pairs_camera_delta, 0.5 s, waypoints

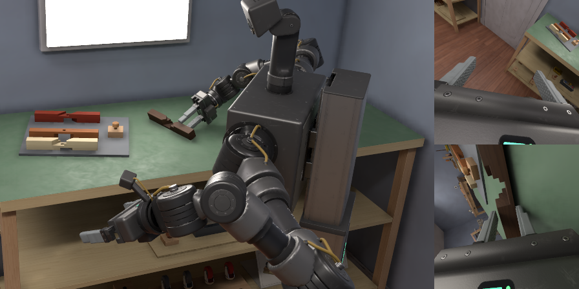R -113 -69 2342, -71 63 -31, 29 66 69, 35. L -208 149 1307, -71 17 68, 59 -40 71, 110. Base. Camera 983, 8 -90 -43

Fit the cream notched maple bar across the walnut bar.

R: position x=+19 y=-21 z=+8 rotation rx=+0.0 ry=-0.1 rz=+0.0 grip=-1 | L: position x=+0 y=+0 z=+0 | base forward=+0 left=+0 turn_left=+0.1
